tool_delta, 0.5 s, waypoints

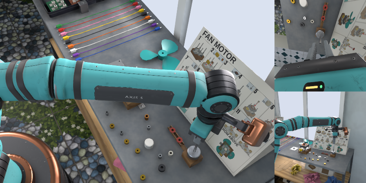R 188 755 381, 0 100 0, 58 0 81, 26. Camera 926, 0 81 58, 100 0 0

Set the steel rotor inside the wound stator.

R501500585500500500499
